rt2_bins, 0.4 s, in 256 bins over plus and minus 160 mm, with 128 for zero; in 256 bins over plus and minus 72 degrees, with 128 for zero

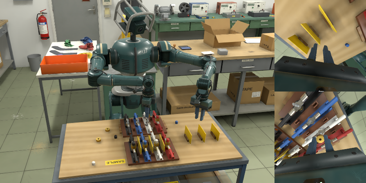R 432 30 105, 0 0 -100, -91 41 0, 25. L 539 307 119, 1 -1 -100, -79 -62 0, 21. Base. Camera 1752 -229 903, -89 13 -44, 15 99 0

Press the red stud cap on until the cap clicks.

0 128 128 128 128 128 128 215 157 185 112 128 129 203 206 128 128 128
